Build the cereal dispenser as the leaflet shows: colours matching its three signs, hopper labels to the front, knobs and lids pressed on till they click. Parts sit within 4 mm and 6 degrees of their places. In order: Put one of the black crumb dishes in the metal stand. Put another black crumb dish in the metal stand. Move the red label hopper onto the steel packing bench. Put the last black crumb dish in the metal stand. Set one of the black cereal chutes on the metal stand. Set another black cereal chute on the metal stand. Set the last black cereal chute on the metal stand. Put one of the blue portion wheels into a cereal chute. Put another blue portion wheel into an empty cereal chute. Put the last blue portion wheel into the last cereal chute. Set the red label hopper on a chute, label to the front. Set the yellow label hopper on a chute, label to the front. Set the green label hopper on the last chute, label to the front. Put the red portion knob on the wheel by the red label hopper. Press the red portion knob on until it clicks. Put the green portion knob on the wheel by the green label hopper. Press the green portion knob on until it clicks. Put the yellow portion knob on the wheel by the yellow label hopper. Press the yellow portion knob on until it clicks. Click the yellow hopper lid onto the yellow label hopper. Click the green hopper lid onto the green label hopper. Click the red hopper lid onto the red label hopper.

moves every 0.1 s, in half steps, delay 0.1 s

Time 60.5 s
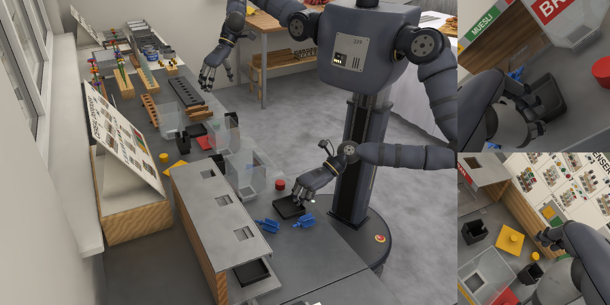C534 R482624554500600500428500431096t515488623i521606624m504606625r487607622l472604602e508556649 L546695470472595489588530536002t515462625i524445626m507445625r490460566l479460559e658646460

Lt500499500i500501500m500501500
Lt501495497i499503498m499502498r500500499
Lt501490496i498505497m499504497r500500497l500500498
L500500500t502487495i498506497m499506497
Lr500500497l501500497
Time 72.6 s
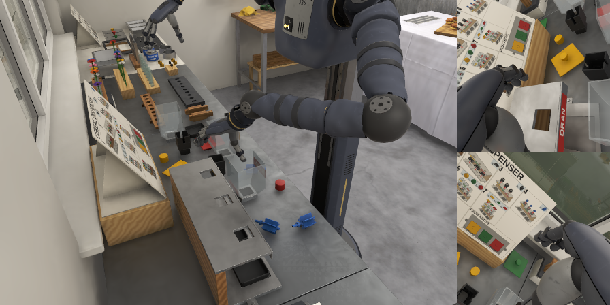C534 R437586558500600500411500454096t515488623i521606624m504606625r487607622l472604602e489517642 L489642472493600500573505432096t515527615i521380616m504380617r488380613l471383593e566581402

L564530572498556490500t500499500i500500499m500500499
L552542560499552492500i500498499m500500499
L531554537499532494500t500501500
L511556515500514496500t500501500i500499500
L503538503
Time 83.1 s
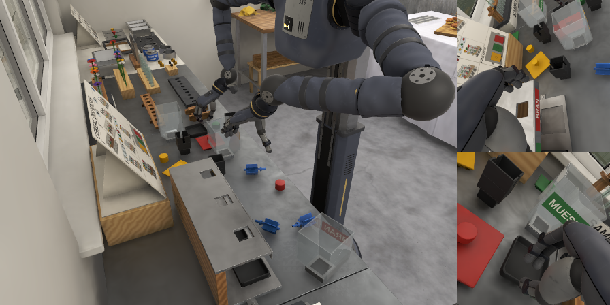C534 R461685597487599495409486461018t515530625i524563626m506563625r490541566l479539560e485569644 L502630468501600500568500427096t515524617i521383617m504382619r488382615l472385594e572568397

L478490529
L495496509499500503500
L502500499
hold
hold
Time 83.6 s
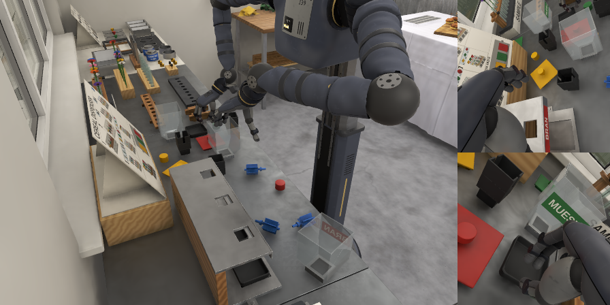C534 R461685597487599495409486461018t515530625i524563626m506563625r490541566l479539560e485569644 L498628474500600500568500427096t515524617i521383617m504382619r488382615l472385594e567570398

hold
hold
R500500500
R500500500
L500500500
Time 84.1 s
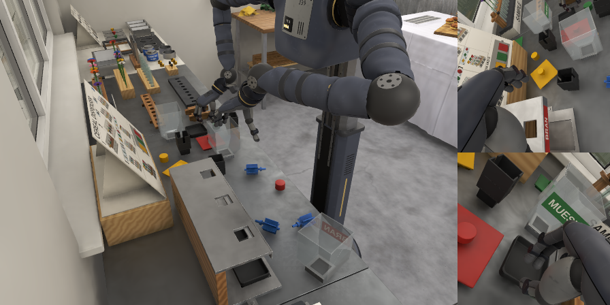C534 R461685597487599495409486461018t515530625i524563626m506563625r490541566l479539560e485569644 L498628474500600500568500427096t515524617i521383617m504382619r488382615l472385594e567570398

hold
hold
R501528497500502500500t500506500i500494500m500495500
R500554496
R502552495i500494500m500494500
R499532498t500505500i500494500m500494500
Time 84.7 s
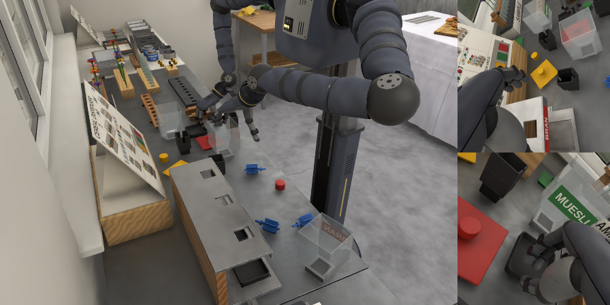C534 R461692597487599495409486461009t515535625i524558626m506559626r490541566l479539560e485577641 L497628474500600500568500427096t515524617i521383617m504382619r488382615l472385594e567570398

R500516500t500505500i500494500m500494500
Rt500505500i500494500m500494500
Ri500497500
Rt500505498i499496498m500497498l500500499
Rt501510496i498495497m499496497r500500497l500500498
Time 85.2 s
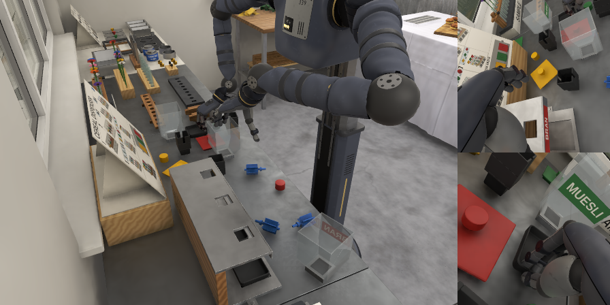C534 R461695597487599495409486461000t515538625i524553627m507553627r490541566l479539560e485578640 L497628474500600500568500427096t515524617i521383617m504382619r488382615l472385594e567570398

Rt502514494i498493497m499494496l500500497
Rr500500497
R500496500r500500497l501500497
R500480500r500500497
R501462497498502501500r500500497l501500498
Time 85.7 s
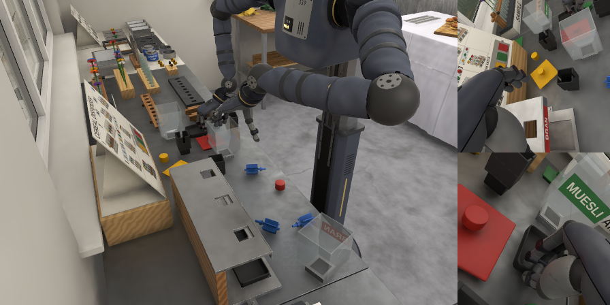C534 R461695597487599495409486461000t515539624i524553626m506553625r490540562l479539556e485577641 L497628474500600500568500427096t515524617i521383617m504382619r488382615l472385594e567570398

R512442488497502503500r500500497l500500498
R523426477497502503500
R531410460495502504500t501513496r500501497l500500498
R534400442494500507500
R529400426492500508500
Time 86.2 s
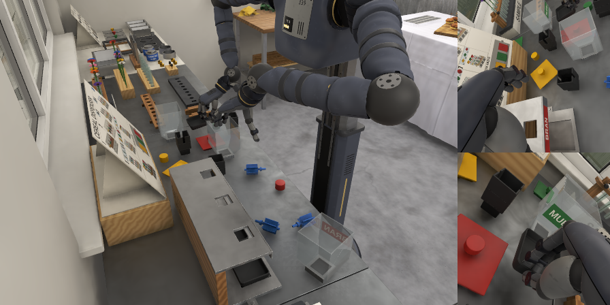C534 R466676590484598492409482464000t515540624i524553626m506553625r491541558l479539553e487565646 L497628474500600500568500427096t515524617i521383617m504382619r488382615l472385594e567570398

R518408416492500508500r499501499l500501499
R500422406491498508500
R484436398491496510500
R475458389495496509500i498492497r500501499l500501499e471552469
R476476380498498505500e460576448
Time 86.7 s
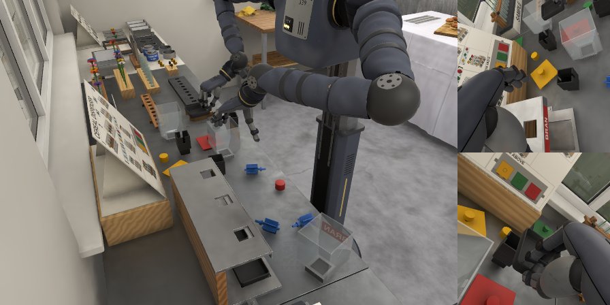C534 R466654566476596485411473464000t515540624i524553626m506553625r490542557l479540552e484568643 L497628474500600500568500427096t515524617i521383617m504382619r488382615l472385594e567570398

R493490374502500504500e457598427
R515498374505500502500e462610408
R538498377509500500500e473614392
R556496384511502500500e486612377 L502500499
R571500393509504500500e503608372
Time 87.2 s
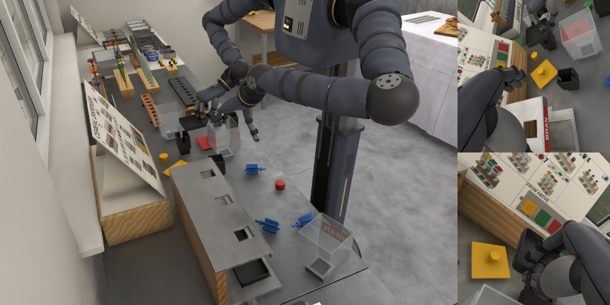C534 R469652533475596490411473462000t515540624i524553626m506553625r490542556l478541551e475597618 L497628474500600500568500427096t515524617i521383617m504382619r488382615l472385594e567570398

R581510401506502499500e521598373
R591528413502502499500e539586385
R593542422e554574398
R589550424e560562406
R583554420497500499500e564550411
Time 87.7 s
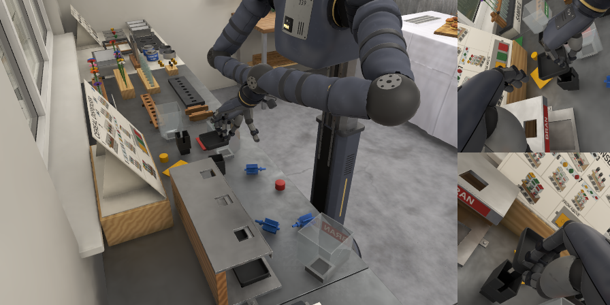C534 R492659509475597494411475463000t515540624i524552626m506553625r490542556l478541551e486619588 L497628474500600500568500427096t515524617i521383617m504382619r488382615l472385594e567570398

R568558411496500500500e562538412
R552560403494498501500e557528412
R532564399e549518413
R511566399496498502500e542508416
R475562417e520496435
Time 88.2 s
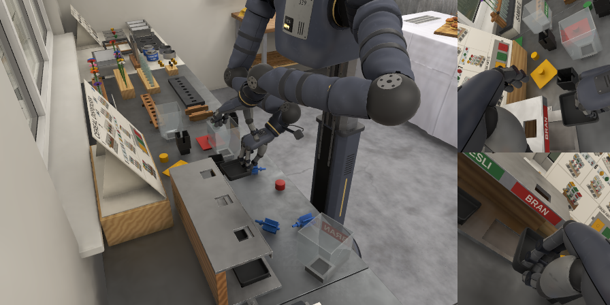C534 R506675483474596491411473464000t515540624i524552626m506553625r490542556l478541551e501626564 L498628474500600500568500427096t515524617i521383617m504382619r488382615l472385594e567570398

R446556441497500499500e499490457
R434548463e487490475
R439536476e487492484
R465518489e491494493
R488504497
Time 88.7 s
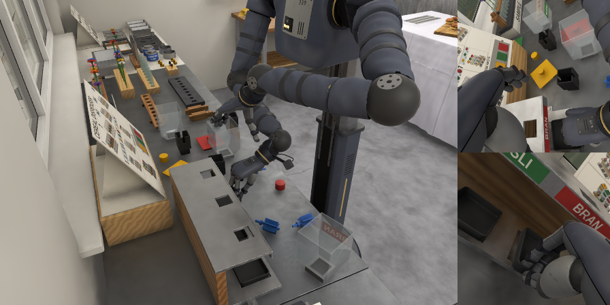C534 R493688470474596490411472464000t515540624i524552626m506553625r490542556l478541551e500623556 L497628474500600500568500427096t515524617i521383617m504382619r488382615l472385594e567570398

hold
hold
Rt503513496r500501500l500501500
hold
R496502500
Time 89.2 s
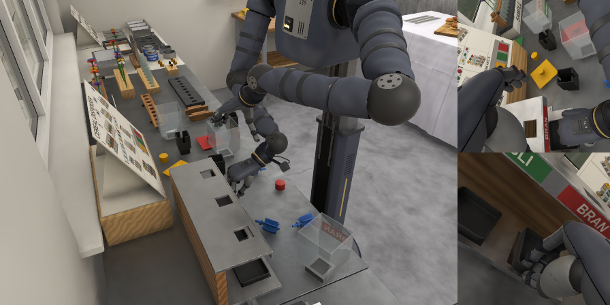C534 R493688470474596490411472464000t515540624i524552626m506553625r490543556l478542551e499623556 L497628474500600500568500427096t515524617i521383617m504382619r488382615l472385594e567570398

R489506496500504500500
R482510493502506499500
R479512492502506499500
R480512494502504499500
R482512495
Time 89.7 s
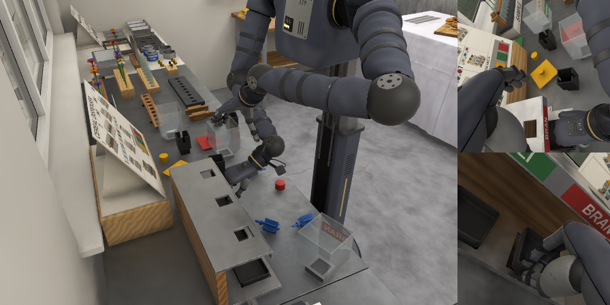C534 R489691469474596491410473467000t515540625i524553626m506553626r490543556l478542551e500623554 L497628474500600500568500427096t515524617i521383617m504382619r488382615l472385594e567570398

R488510497
R495508498
R500508500
R502508499
R502506499
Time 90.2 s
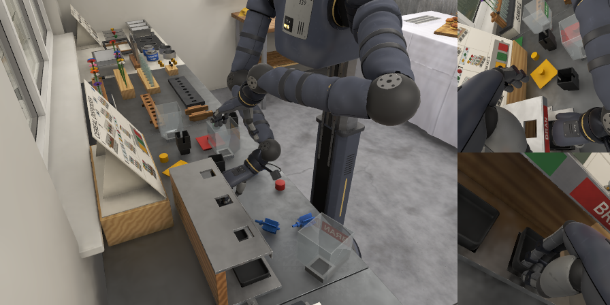C534 R487693468475596492409473467000t515540625i524553626m506553626r490543556l478542551e501623552 L497628474500600500568500427096t515524617i521383617m504382619r488382615l472385594e567570398

hold
R501502502
hold
hold
Rt501506498i499496498m500496498 L513488479500492500500
Rt500499500i500499500m500499500 L526474454500482500500
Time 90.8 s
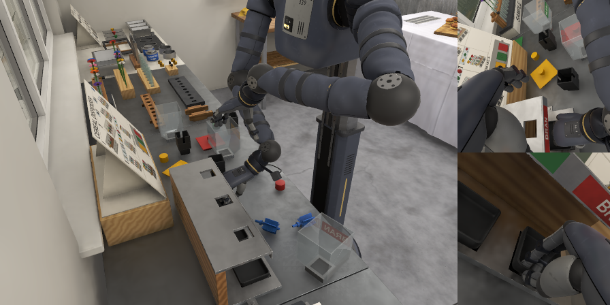C534 R487694468475596492409473467000t515540624i524553626m506554626r490543556l478542551e501623552 L498628473500600500568500427096t515524617i521383617m504382619r488382615l472385594e569569397

R501500502t500498500i500501500m500501500 L538460431500474500500
Rt500497500i500502500m500503500 L544454422500470500500
Rt500496500i500504499m500504499 L544454422500470500500
R503498501t500492500i500509499m500508499r500499502l500499501 L541458428500472500500
R511478506t500481500i499516500m500514500r500500504l501498505 L533464440501476497500
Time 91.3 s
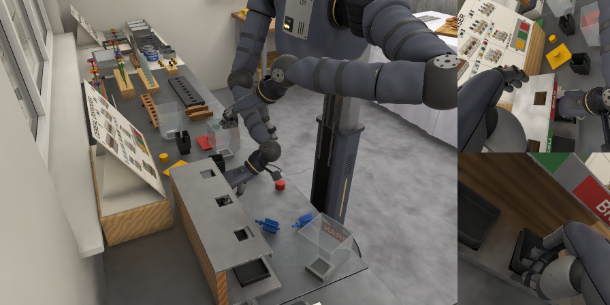C534 R487694468475596492409473467004t515538624i525556626m507558625r490543556l478542551e501623552 L508617454500600500584500446096t515524617i521383617m504382619r488382615l472385594e596558396

R525458513t500471499i500522500m500520500r500499504l500499503e488502518 L524472455501482497500
R541446528t500473499i499524500m500524500r500498506l501498505e489504529 L513484475
R548444545501500497500t500481500i500520500m500520500r500498505l500499504e492508541 L503494492498498501500
R535442570502502495500r500500503e482506564
R512436593502502495500r500500502l500500502e468500582
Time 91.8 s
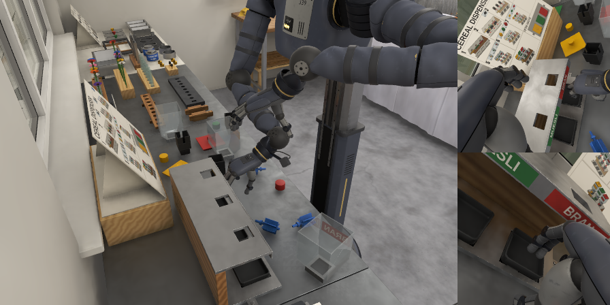C534 R496682476476597492409475467068t515505624i524588626m507587626r490541564l478539558e497624563 L513612446500600500590500456096t515524617i521383617m504382619r488382615l472385594e604554398

R483434606503502492500r500500502e453488597
R459436607502502490500l501500501e444476603
R437438602503502492500e441464604
R427442597505500491500e441452604
R421446593504500489500t500501500e443440605
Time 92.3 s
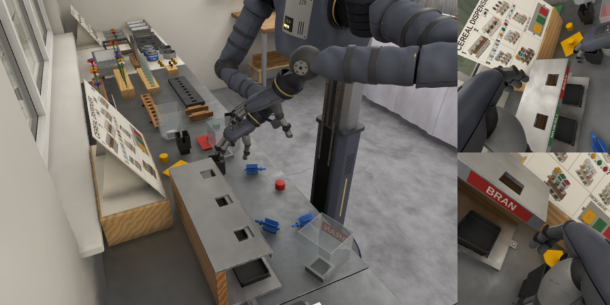C534 R488665503483598494407482468073t515503624i524590626m507590626r490541566l479539559e483617590 L512612446500600500590500456096t515524617i521383617m504382619r488382615l472385594e603554398

R418450592502502490500e451428607
R414456594503502492500e458418608
R413466595503500492500e468408608
R412480597503500492500e483404606
R410496598503500492500e497402597 L500500500
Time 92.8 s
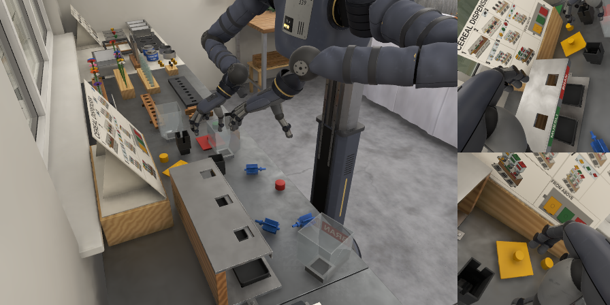C534 R466653528492600497406491468072t515503624i524590626m507590626r490541566l479539559e473594619 L512612446500600500590500456096t515524617i521383617m504382619r488382615l472385594e603554398

R412514597503500492500e506408585
R413526595501500493500
R420544587501500493500
R434558574502500495500
R460564548
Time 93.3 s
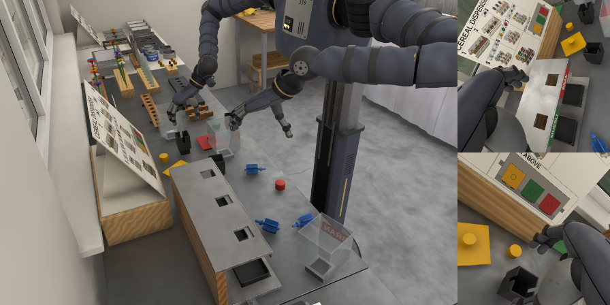C534 R443660553499600499405499468072t515503624i524590626m507590626r490541566l479539559e476577635 L512612446500600500590500456096t515524617i521383617m504382619r488382615l472385594e603554398

R483560521502500499500
R497540503
R502514499500500500500
hold
hold
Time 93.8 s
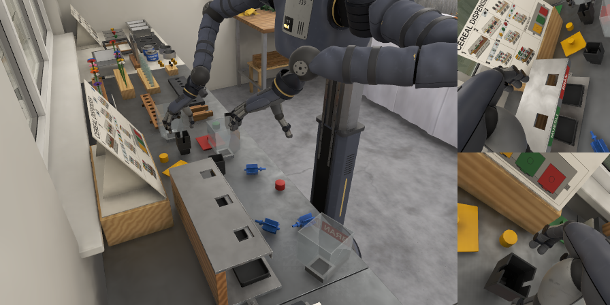C534 R440671558500600500405500468072t515503624i524590626m507590626r490541566l479539559e477580633 L512612446500600500590500456096t515524617i521383617m504382619r488382615l472385594e603554398

hold
hold
R499500498
R501498497
hold
hold
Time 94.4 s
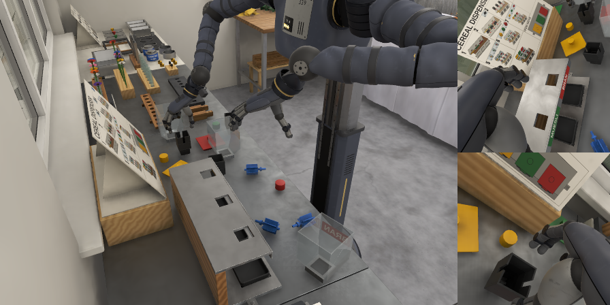C534 R440670557500600500405500468072t515503624i524590626m507590626r490541566l479539559e477580633 L512612446500600500590500456096t515524617i521383617m504382619r488382615l472385594e603554398

hold
R500528500t500505500i500497500m500495500
R502554499
R502554499t500505500i500497500m500495500
R499534498t500505500i500496500m500495500e496516486
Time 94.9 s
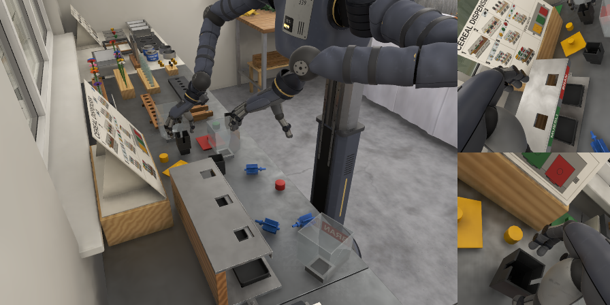C534 R440679557500600500405500468064t515508624i524587626m507585626r490541566l479539559e477585631 L512612446500600500590500456096t515524617i521383617m504382619r488382615l472385594e603554398

R500516500m500495500
Rt500504500i500496500m500495500
Rt500504500i500496500m500495500
Rt500504500i500496500m500494500
Rt500504500i500495500m500494500
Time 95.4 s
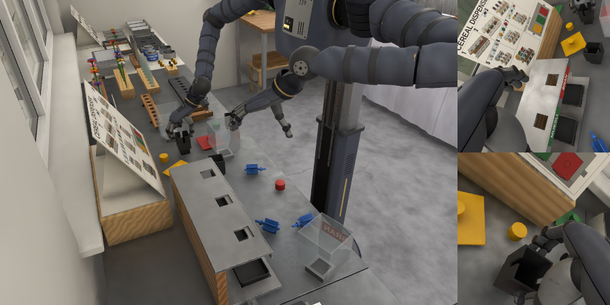C534 R440681557500600500405500468052t516513624i524581626m507578626r490541566l479539559e477585630 L512612446500600500590500456096t515524617i521383617m504382619r488382615l472385594e603554398

Rt499499500i500495500m500500499
Ri500494500
Ri500494500
Rt500503500i499498500m500498500
R500496500t501511499i499497499m500495499r500500499l500500499
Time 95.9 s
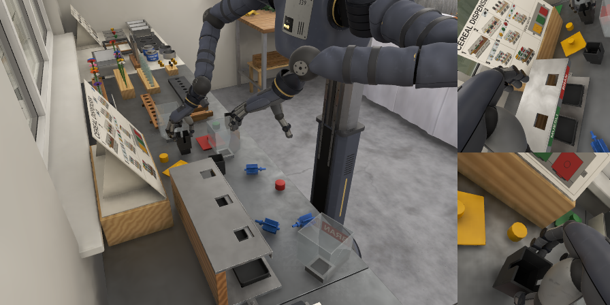C534 R440681557500600500405500468051t515511624i524576626m507578625r490541566l479539559e477585630 L512612446500600500590500456096t515524617i521383617m504382619r488382615l472385594e603554398

R501476497500498500500t502518498i499494499m499492499r500500497l500500497
R502450490500494500500t502519497i499492498m499492498
R512430467498478501500t501519497i499490498m499491498r500500497
R524420439498462501500r500500497l501501498
R532420418498452501500l501501498
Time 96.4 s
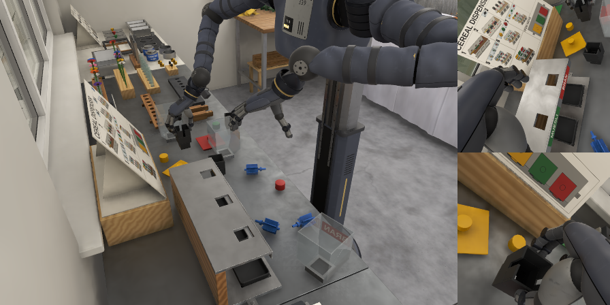C534 R442667550499600499411499453047t515514624i523576625m506576625r490541562l479540556e475579632 L512612446500600500590500456096t515524617i521383617m504382619r488382615l472385594e603554398

R535428406496448502500m500491498r500500497l501501498
R538434398497448503500l500500498e466494467
R540438395497448503500r499500497l500500498
R540442395497446503500
R540444395497446503500r500501498l500501498
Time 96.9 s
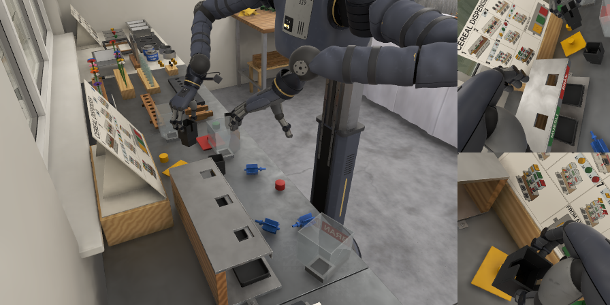C534 R453649523497600496444495417047t515514624i523576625m506576625r490541558l479540553e466578623 L512612446500600500590500456096t515524617i521383617m504382619r488382615l472385594e603554398

R539444394499446503500
R539444394499446503500e446484417
R541448393497446503500r499501499l500501499e448478407
R540454391497446503500e452474401
R542460390498446505500
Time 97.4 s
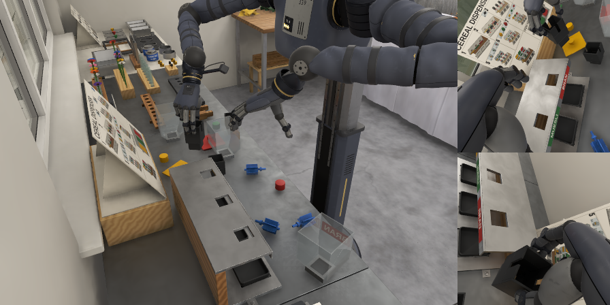C534 R463635494497600493491493401047t515514624i523576625m506576625r490542556l478542551e453574599 L512612446500600500590500456096t515524617i521383617m504382619r488382615l472385594e603554398

R542468390498446505500
R540484397498448505500
R533504411497452503500
R523526442499466503500
R511540471499480503500
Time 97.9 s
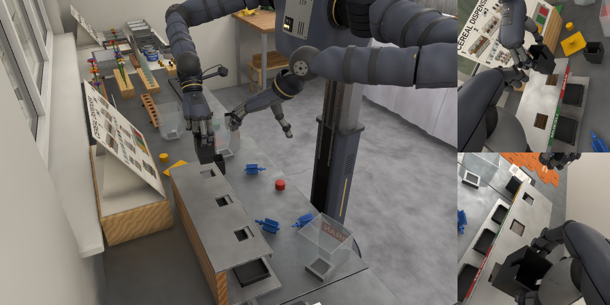C534 R472634470496600491534493406047t515514624i523576625m506576625r490542556l478542551e448571572 L512612446500600500590500456096t515524617i521383617m504382619r488382615l472385594e603554398

R505530491
hold
hold
hold
hold
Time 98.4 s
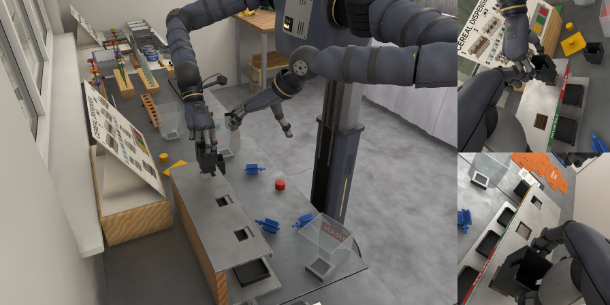C534 R473638468496599490538493408047t515514624i523576625m506576625r490542556l478542551e449573570 L512612446500600500590500456096t515524617i521383617m504382619r488382615l472385594e603554398

R502504499498498501500
R502510499497498503500
R502512499498498505500
R502510499
R502510499499500503500
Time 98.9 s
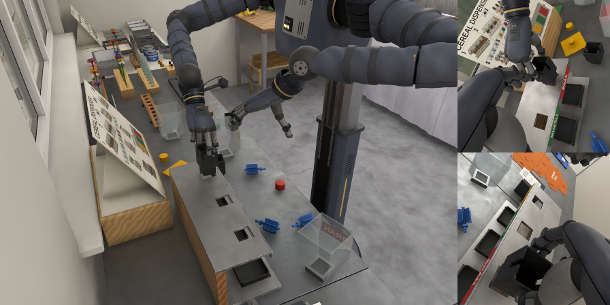C534 R473640468493599489539492408047t515514624i523576625m506576625r490542556l478542551e450574570 L512612446500600500590500456096t515524617i521383617m504382619r488382615l472385594e603554398

R501510502t500518497r500501499
R502508505502500499500
R502506504505500498500
R499506498507500497500
R497506493511500495500
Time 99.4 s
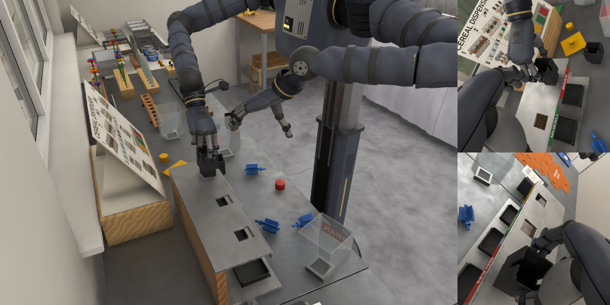C534 R474642468494599492539494408047t514514624i523576625m506576625r490543556l478542551e450575569 L512612446500600500590500456096t515524617i521383617m504382619r488382615l472385594e603554398

R497508493509500496500e499490478
R498508496
R499510498502500499500
R500512500502500499500
R500510500
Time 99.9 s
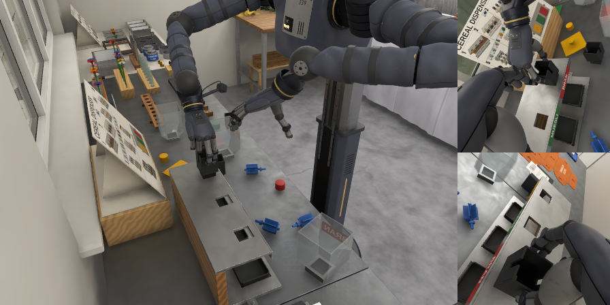C534 R473645467496600496539498408047t514514624i523576625m506576625r490543556l478542551e450575565 L512612446500600500590500456096t515524617i521383617m504382619r488382615l472385594e603554398

R499510498502500499500
R499512498
R499512498502500499500
R499510498
R500510500
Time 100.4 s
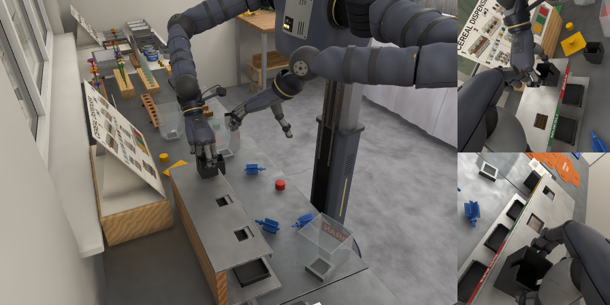C534 R473648467497600498539499408047t514514624i523576625m506576625r490543556l478542551e451576564 L512612446500600500590500456096t515524617i521383617m504382619r488382615l472385594e603554398

R500506500
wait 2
R500500500t501513498i500493499m500493498
Rt500504500i500498500m500498500
Rt500499500i500501500m500501500
Rt500498500i500503500m500503500
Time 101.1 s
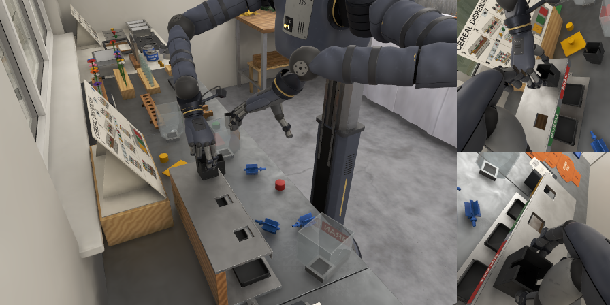C534 R473648466497600498539499408049t514513624i524576625m506577625r490543556l478542551e451576564 L512612446500600500590500456096t515524617i521383617m504382619r488382615l472385594e603554398

Rt500497500i500504500m500504500
R500494500t500496500i500505500m500505500r500500501
R498468501t501491500i500511500m500510500r500499502l500499501
R499442507501502502500t501494500i500509500m500509500r500498506l501498505
R495438533500508504500r500499504l500498504
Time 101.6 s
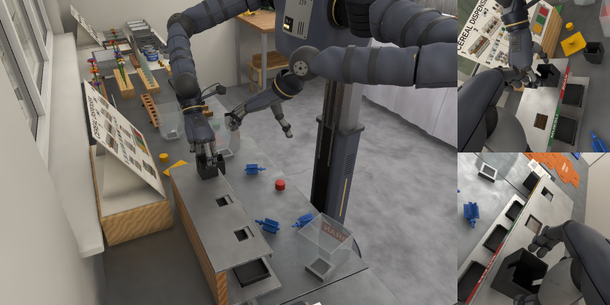C534 R473642467496600498538499408068t515505624i524587625m506587625r490542558l478541552e450573565 L512612446500600500590500456096t515524617i521383617m504382619r488382615l472385594e603554398

R490450561499516507500l501498506
R482474593500522509500r500498504
R478500614498526512500l501499504e502492615
R477522623498526512500
R478536621500524511500r500500502
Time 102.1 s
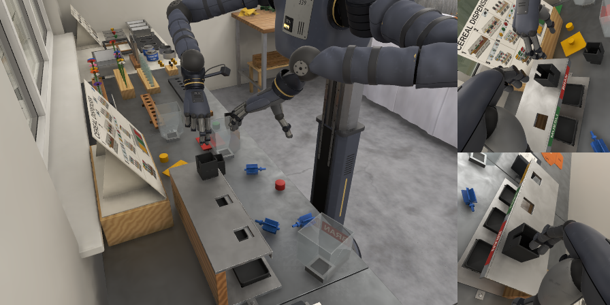C534 R467637492487599498519500402070t515504624i524589625m506589625r490539564l479539559e449569591 L512612446500600500590500456096t515524617i521383617m504382619r488382615l472385594e603554398

R480542614500522511500
R481542602500520511500r500501501
R483536586501516508500r500501501
R487528565501510506500
R494516535
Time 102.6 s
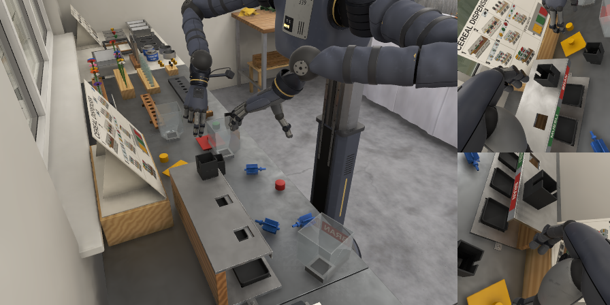C534 R462647517479598500503501400070t515504624i524589625m506589625r490540566l479539559e459573616 L512612446500600500590500456096t515524617i521383617m504382619r488382615l472385594e603554398

R498506512500502500500
hold
R499500498
B500500501
B497500509
